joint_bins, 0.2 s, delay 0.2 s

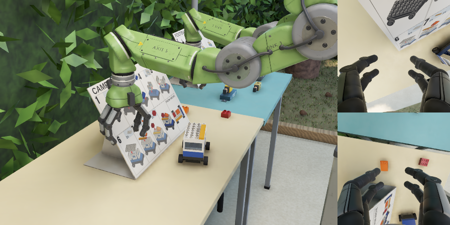R joints 6 0 45 55 131 118 -66, 543 -282 141, 5 -16 -99, -94 -33 1, 54, tips 19 -37 147, 18 33 147, -18 32 147, -18 -32 147. L joints 7 -32 81 49 41 -119 100, 452 243 160, 2 -1 -100, -38 -92 0, 71, tips 18 43 146, 18 -43 145, -18 -43 145, -18 43 145. Torso joints 829. Base. Camera -162 934 629, 51 -76 -40, -83 -56 0

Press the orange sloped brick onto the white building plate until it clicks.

129 150 101 111 141 97 150 94 128 131 128 128 128 128 128 128 128 128 128 128 128 127 128 129 128 128 128 143 128 128 128 128 128 128 128 128 128 128 128 128 128 128 128 128
